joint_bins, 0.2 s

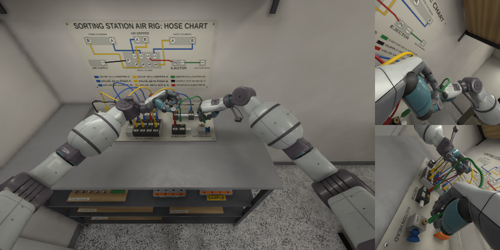R joints 48 35 -39 95 76 -60 -52, 728 -95 112, 33 14 -93, 16 97 20, 0, tips 18 48 152, 36 70 156, 8 61 151. L joints 47 39 -45 88 134 -42 -7, 688 34 224, -33 -92 -20, -91 37 -20, 0, tips 24 -47 133, 28 -65 136, 9 -56 78. Torso joints 562. Base. Head 0 45. Camera 117 0 665, 71 0 -71, 0 -100 0

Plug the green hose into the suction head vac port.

121 129 134 129 135 137 122 0 128 128 128 128 128 128 128 128 128 128 128 128 128 128 128 128 0 128 128 128 128 128 128 128 128 128 128 128 128 128 128 128
